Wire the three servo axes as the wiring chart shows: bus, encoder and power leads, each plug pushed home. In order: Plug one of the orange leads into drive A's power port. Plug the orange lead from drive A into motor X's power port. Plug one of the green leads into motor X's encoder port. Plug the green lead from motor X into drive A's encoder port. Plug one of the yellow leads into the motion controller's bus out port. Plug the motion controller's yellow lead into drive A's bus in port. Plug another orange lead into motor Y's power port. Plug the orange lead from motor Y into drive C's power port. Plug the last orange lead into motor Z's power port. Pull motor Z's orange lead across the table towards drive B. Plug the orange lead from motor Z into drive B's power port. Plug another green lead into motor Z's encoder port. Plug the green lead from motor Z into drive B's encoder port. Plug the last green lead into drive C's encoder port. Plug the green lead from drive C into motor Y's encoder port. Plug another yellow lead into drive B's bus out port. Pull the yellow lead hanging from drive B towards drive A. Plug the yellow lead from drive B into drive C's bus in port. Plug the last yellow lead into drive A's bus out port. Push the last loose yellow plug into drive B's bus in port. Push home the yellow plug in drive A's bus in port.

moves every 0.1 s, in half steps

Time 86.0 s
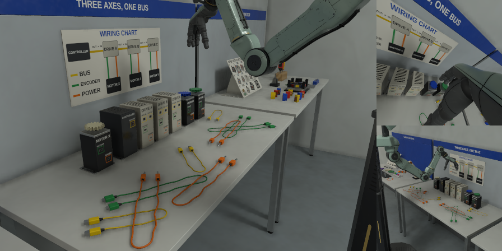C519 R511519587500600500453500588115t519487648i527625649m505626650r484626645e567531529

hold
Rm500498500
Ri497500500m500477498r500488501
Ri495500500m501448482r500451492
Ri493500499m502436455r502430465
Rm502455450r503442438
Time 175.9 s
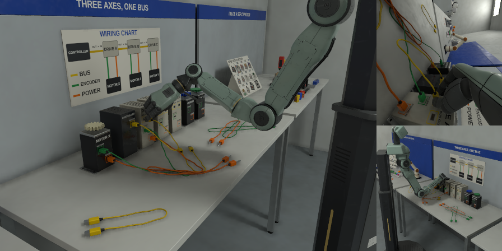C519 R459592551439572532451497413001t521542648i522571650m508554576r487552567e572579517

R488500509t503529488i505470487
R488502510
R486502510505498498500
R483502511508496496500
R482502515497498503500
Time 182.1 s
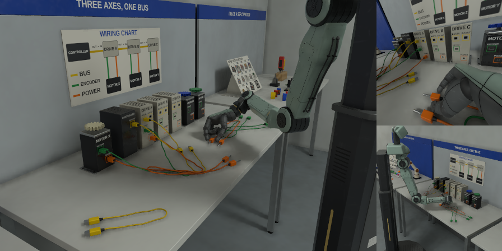C519 R528624575473573438408500540015t521532649i520580650m508553590r487548580e599584520

hold
Ri500496500
Rt499504500i501496500
Rt499504500i501496500
Rt498505500i500496500
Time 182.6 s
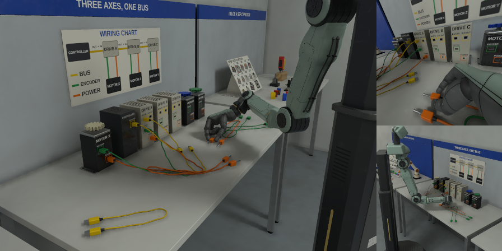C519 R528624575473573438408500540007t521537649i521575650m508553590r487548580e599584520

Rt498505499i500496500
Rt499501499i499500500
Rt499507498i501494498m500500499r500500499
Rt500513496i502488496m500499496r500500496
Rt500510497i502491497
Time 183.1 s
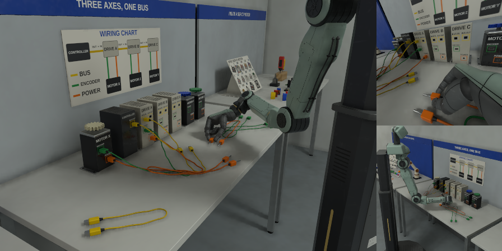C519 R528624575473573438408500540003t521540649i521572650m508553588r487548578e599584520

Rt500508498i501493498m500500496r500500496
Rt500507498m500500496r500500497
Rm500500496r500500497
Rm500500496r500501497
hold
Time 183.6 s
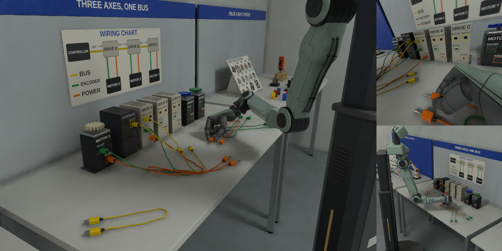C519 R528624575473573438408500540003t521541648i521572650m508552581r487549572e599584520

Rm500500496r500501497
hold
Rm500500497r500501497
R500498500m500501498
R500488500500502500500
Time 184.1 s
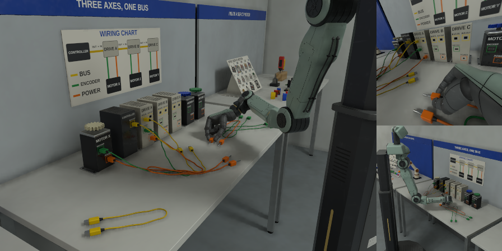C519 R528624575473573438408500540003t520540648i521572650m508553577r487550568e599584520

R501474504500506500500m500501499r500502499
R502460513500512500500
R503448522500520500500
R505442534500534500500
R506440547500546500500t500508498i501492498
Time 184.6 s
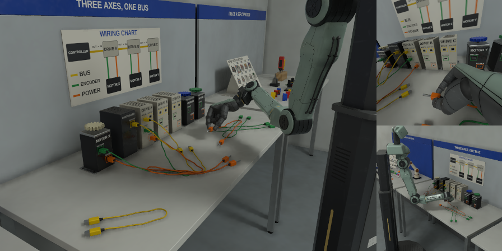C519 R528610582460574445419500559003t520541648i521572650m509554576r487552567e600585517

R507448556500558500500t501510497i502490497
R506456564499566502500t501512497i502488496
R505468568499572502500t502513496i502487495
R502480571500574500500t502515496i502485495
R499494566503570499500t502517495i503484495
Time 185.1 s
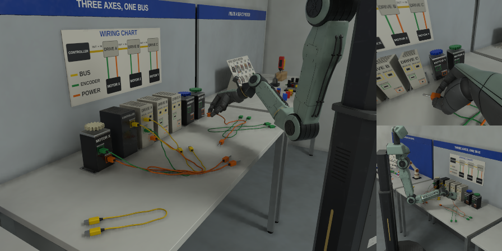C519 R528601602435573480472501596003t520541648i521571650m509554576r487552567e603587508

R497504561503564499500
R495512556502560501500i503484494
R493518553503554499500
R492526550501550498500
R488532549501548498500
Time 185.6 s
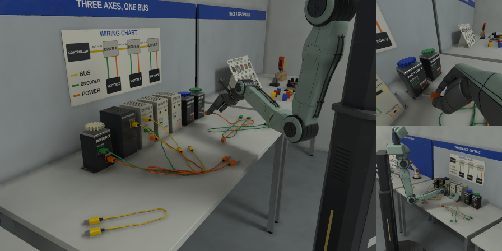C519 R527604617433574512519501598002t520541648i522572650m509554576r487552567e601587506

R483534545503544499500
R481536540503536499500
R481536535501528498500
R478532530501522498500
R478526524500514500500
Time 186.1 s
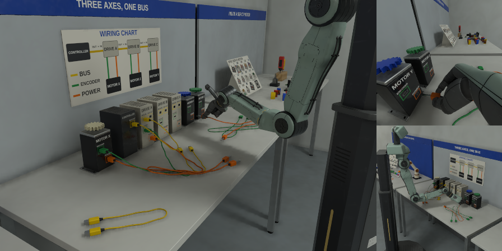C519 R523613629441574533549500587002t520541648i522572650m509554576r487552567e594585512

R481520517500508500500
R486512508t502514495i501486495m500500499
R495506502t503512496i501488496
Rt502507498i500493498
Rt502507498i501494498
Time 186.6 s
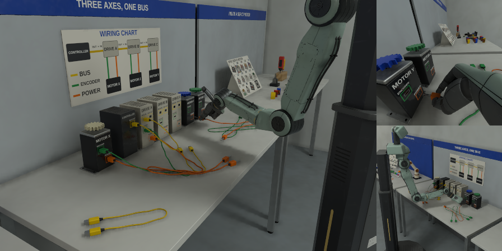C519 R520617632442574535552500585003t521541648i521572650m509554575r487552567e591584515

hold
R497500501t501507498i501493498
R493500502499504497500
R490498505499506497500
R488498504499504497500
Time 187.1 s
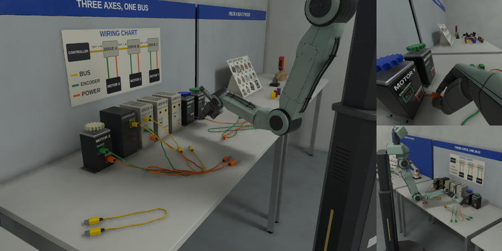C519 R518616632444574536554500584003t521541648i521573650m509554575r487552567e590584516

R488500504
R492500505
R494500504
R494500504
R494500504
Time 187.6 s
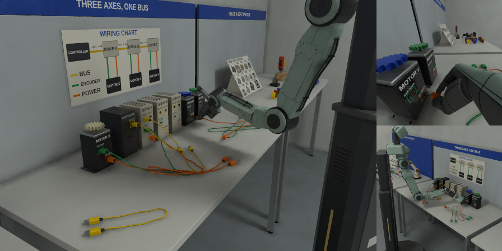C519 R516617634444575536554500584003t521541648i521573650m509554575r487552567e587583518

hold
hold
hold
R493500502500502500500t501508498i501490497m500500501
R487500506500504500500t502514496i503484495r500499501
R485500507500506500500t502517495i503482494
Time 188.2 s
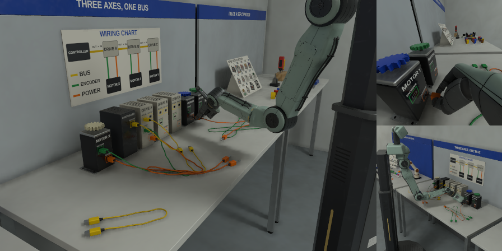C519 R515617634445575537556500583003t521541648i521572650m509554576r487552567e586582519

R483500506500508500500
R481500506500510500500t504521493i504478492
R478500507500510500500t506525491i505474490r500500499
R481502506500508500500t506528489i505471487
R479498505501506503500t507532486i504467484
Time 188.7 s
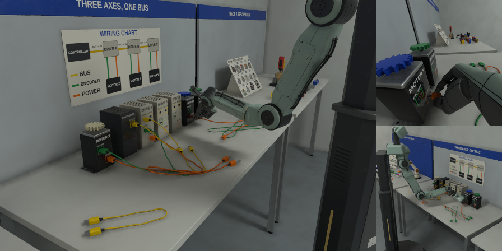C519 R512617636449575542563500578001t518543648i526571650m509554576r487551567e581580522

R482502508500502500500t509535484i503464481
R481504510500498500500t512536483i507463481
R478504509500502500500
R474504507500508500500t509536483i507464481
R472504511499504502500
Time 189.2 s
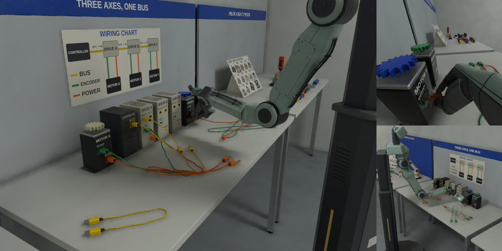C519 R510616637451575544566499575000t515543647i521571650m509554576r487551567e578579524

R479504510499496502500
R485504507500498500500
R482504508500502500500
R481504506500502500500
hold
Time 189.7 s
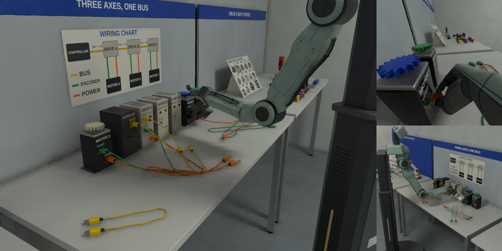C519 R508616637452575545568500573000t513545647i522572650m509554576r487551567e577578525

hold
R493504506499486502500t508527489i505471487
R503504503500476500500t503509497i502489497
R508504501500476500500t499500500i501500500
R509504499500482500500i501501500
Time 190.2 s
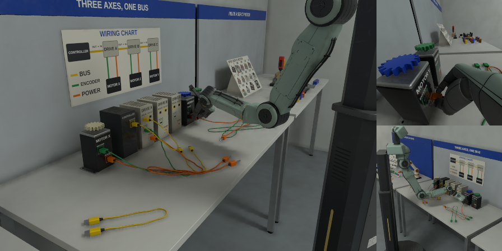C519 R509616637446575539558500581002t515542648i522573650m509554576r487551567e581580524

R509504499500490500500t499501499i500501500
Rt499501499i499501500
Rt499499499i499502500
R502500501t501493500i498507500m500499504r500499504
Rt504491501m500497505r500497507
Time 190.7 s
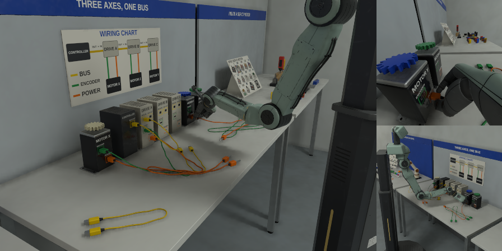C519 R510617637445575536555500584006t513540647i521576650m509554576r487551567e583580523

Rt505492501i499504500m499499508r500497508
Rt504497501i500499500r500499507
R506492496500498500500i500499500m500500504r500500505
R516482491500496500500m500500503
R523470479497488501500t501501500m500500503r500500502
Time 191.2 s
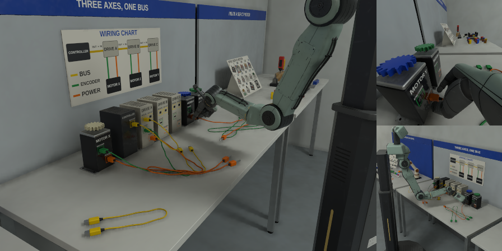C519 R512615636444575535554500584015t518532648i520580650m508551586r487548579e584581522

R525460467493480502500m500500503
R521456459490470503500m500501503
R518456451490458505500
R520464450492452505500
R525474454493452508500
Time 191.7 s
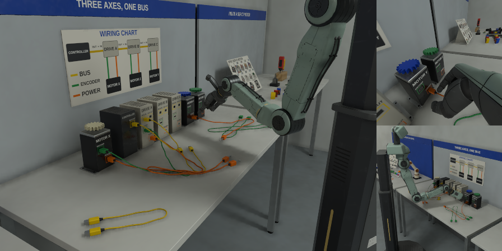C519 R518604623435575510525508597015t519532648i520580650m508552589r487548580e594585516

R528480459493452508500
R533486463495450507500
R540494466497448509500
R546500468497448509500
R553508471499444508500
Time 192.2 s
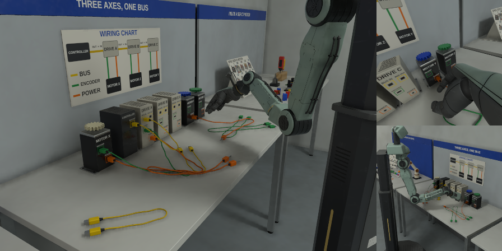C519 R527601611433570476478512597015t519532648i520580650m508552589r487548580e600585517

R560516469501438509500
R562520470504438508500
R560524471504442506500
R551528472506448502500
R541530475508456501500
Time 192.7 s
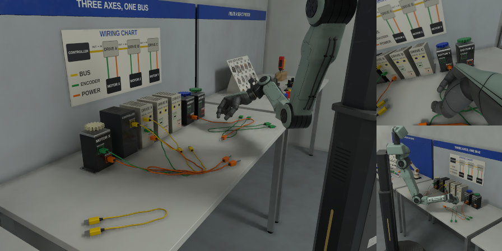C519 R544607601450568447430505571015t519532648i520580650m508552589r487548580e604582528

R530528475509464499500
R521526478509470499500
R513524483507478498500
R507524488504486499500
R503518492503492499500
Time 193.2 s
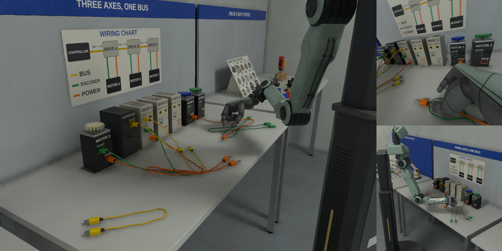C519 R550614595464573442415500552015t519532648i520580650m508552589r487548580e605581531

hold
hold
R499500497
R492500486
R484502473
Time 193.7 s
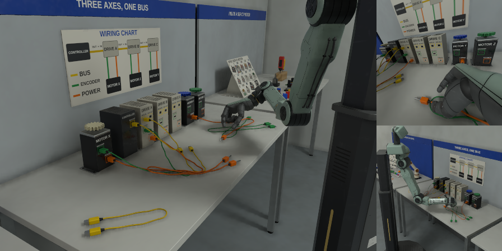C519 R549615594465573441414500551015t519532648i520580650m508552589r487548580e604581530

R477508459502498501500
R473516456
R481530465
R489536479
R495530492
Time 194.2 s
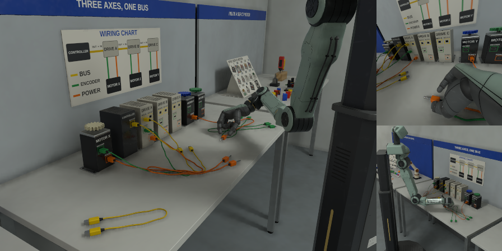C519 R544621585466574442413500550015t519532648i520580650m508552589r487548580e603584521

R499522497
R500512500
hold
hold
Ri500498500
Rt499504500i500495500
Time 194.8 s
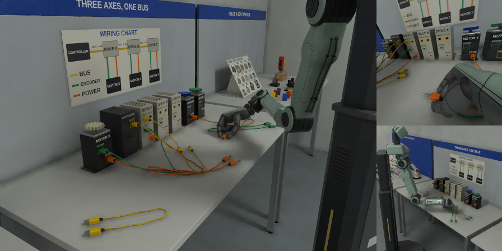C519 R543624584466574442414500550015t520533648i520580650m508552589r487548580e603584521

hold
Rt499504500i501495500
Rt499504500i501495500
Rt499504500i501495500
Rt499504500i500495500
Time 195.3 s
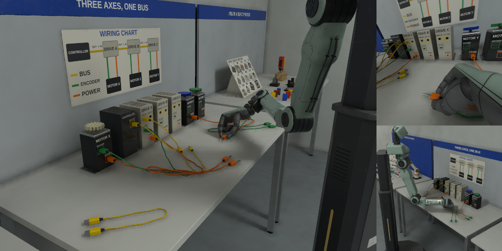C519 R543624584466574442414500550006t521537649i521572650m508553590r487548580e603584521

Rt499505500
Rt499506498i501494498m500500499r500500499
Rt500512496i502488495m500500496r500500497
Rt500518494i503482493r500500496
Rt500512496i502489496m500500496
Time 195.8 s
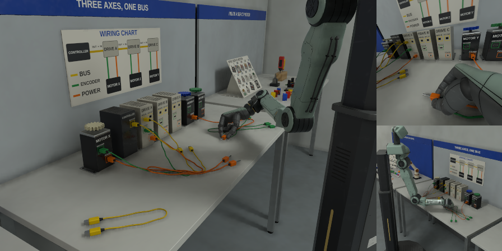C519 R543624584466574442414500550003t521539649i522570650m508553586r487548577e603584521

Rt500507498i501494498m500500496r500500497
Rm500500496r500500497
Rm500500496r500500497
Rm500500496r500501497
Rm500500496r500501497
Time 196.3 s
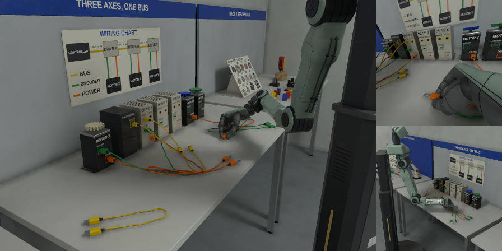C519 R543624584466574442414500550004t521539648i522570650m508553580r487549572e603584521

hold
R500498500m500501497r500501497
R498486499500502500500
R496472501500506500500
R490458503500514500500r500502499
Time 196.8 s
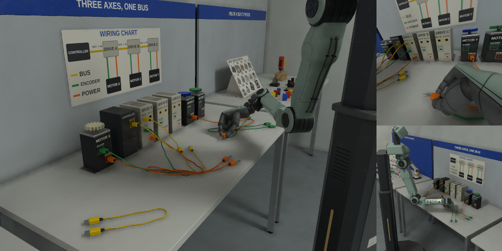C519 R543621585465574442415500552004t520539648i522570650m508554576r487550568e603584520

R485448507500526500500
R477444511500542500500t500508498i501492498
R469448510500552500500t500510497i501490497
R462460510499558502500t501511497i502488496
R459470513499562502500t502513496i502487495
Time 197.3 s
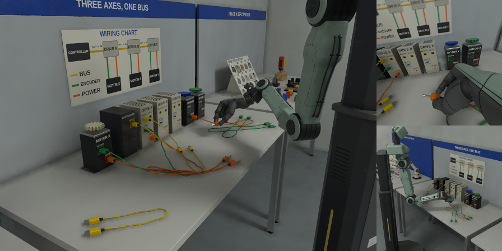C519 R535607588445574461443500582004t520539648i521570650m508554576r487552568e605587506

R461482513500560500500t502515496i502485495
R464490510502554501500t502517495i503484494
R467496509502548501500
R467500509502546501500t502516495
R467506509502544501500
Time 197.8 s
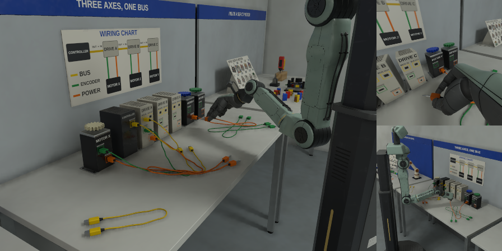C519 R525604593433574493490500599003t520540648i522570650m508554576r487552568e607588494

R467510509500540500500
R467512509500540500500
R464514510500540500500
R462520512500538500500
R461522513502538501500
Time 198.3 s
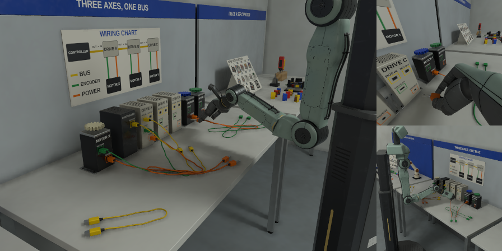C519 R515608597435574518527501596003t520540648i522570650m508554576r487552568e605588496

R460526515500536500500
R460528517500530500500
R462528516501522498500
R467524514500514500500
R476518513500508500500t503513496i502487495
